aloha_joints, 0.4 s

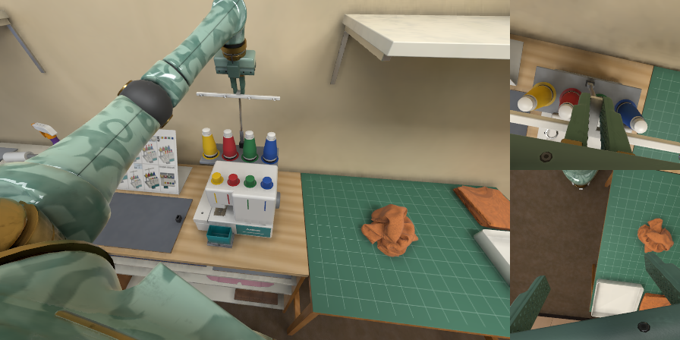R joints 159 55 -119 101 -107 143 -149, 339 -321 659, 1 0 -100, 70 71 0, 110. L joints 85 34 -47 55 98 -130 -103, 625 398 473, 25 11 -96, 39 -92 0, 13. Torso joints 451. Base. Head 30 45. Camera 104 40 731, 62 35 -70, 50 -87 0
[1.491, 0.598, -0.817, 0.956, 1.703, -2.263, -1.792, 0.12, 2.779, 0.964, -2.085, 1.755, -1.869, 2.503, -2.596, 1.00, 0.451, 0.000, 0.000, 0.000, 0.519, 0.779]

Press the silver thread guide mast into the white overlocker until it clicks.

[1.457, 0.607, -0.815, 0.976, 1.682, -2.228, -1.804, 0.00, 2.779, 0.965, -2.085, 1.755, -1.869, 2.503, -2.597, 1.00, 0.451, 0.000, 0.000, 0.000, 0.518, 0.778]
